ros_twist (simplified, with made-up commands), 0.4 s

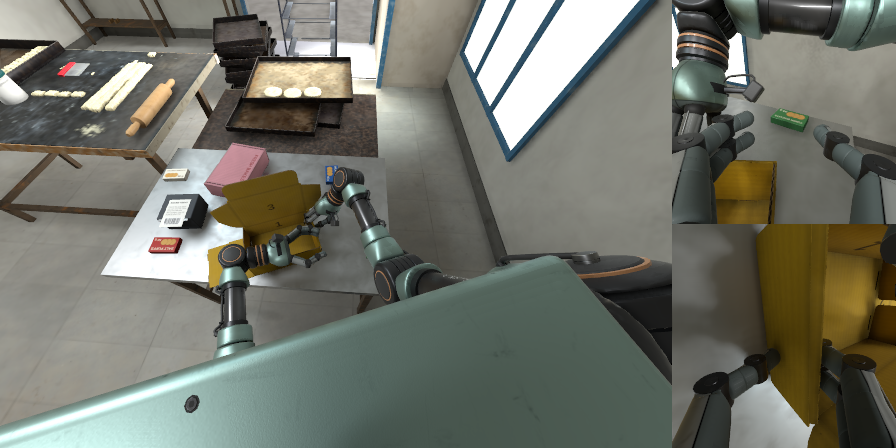R 526 -53 37, -2 53 -85, -3 85 53, 11, tips 0 -12 143, 12 16 146, -12 16 146. L 414 -47 122, 3 -98 -17, -100 -3 0, 59, tips 0 39 146, 12 -37 147, -12 -37 147. Base. Camera 117 -19 736, 49 -14 -86, -28 -96 0

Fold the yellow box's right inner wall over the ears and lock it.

right_twist: {linear: {x: 0.000, y: 0.000, z: 0.000}, angular: {x: 0.00, y: 0.00, z: 0.00}}
right_gripper: {position: 0.000}
right_thumb: {thumb_x: 0.000, thumb_y: 0.021, thumb_z: -0.012}
right_index: {index_x: 0.000, index_y: -0.018, index_z: -0.006}
right_middle: {middle_x: 0.000, middle_y: -0.015, middle_z: -0.008}
left_twist: {linear: {x: -0.001, y: -0.002, z: -0.044}, angular: {x: 0.00, y: 0.00, z: 0.00}}
left_gripper: {position: 0.059}
left_thumb: {thumb_x: 0.000, thumb_y: 0.000, thumb_z: 0.000}
left_index: {index_x: 0.000, index_y: 0.000, index_z: 0.000}
left_middle: {middle_x: 0.000, middle_y: 0.000, middle_z: 0.000}
cmd_vel: {linear: {x: 0.000, y: 0.000}, angular: {z: 0.000}}
